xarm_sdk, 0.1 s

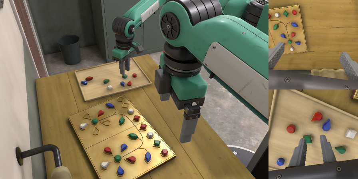R 546 -396 866, 0 0 -100, 75 67 0, 27. L 536 127 1115, 0 0 -100, 0 100 0, 110. Camera 692 427 1465, -17 -74 -65, -97 22 0
right.set_servo_cartesian([545.5, -395.7, 866.4, 179.8, -0.1, 131.7])
right.set_gripper_position(209)
left.set_servo_cartesian([535.9, 126.8, 1115.2, 179.9, -0.1, -179.9])
left.set_gripper_position(850)

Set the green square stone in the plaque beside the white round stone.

right.set_servo_cartesian([543.6, -417.5, 846.0, 180.1, 0.1, 130.6])
left.set_servo_cartesian([536.3, 126.7, 1115.0, 179.9, -0.1, -179.9])
